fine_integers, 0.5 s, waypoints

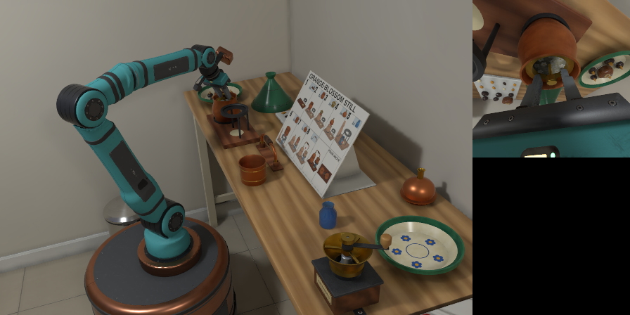R 377 310 129, 33 32 -89, -70 72 0, 36. Camera 236 -1487 872, 8 86 -50, 99 -14 -9
37666,30980,12940,-10140,24890,2487,3583

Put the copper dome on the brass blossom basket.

36470,28369,16782,-9955,24863,2421,3583
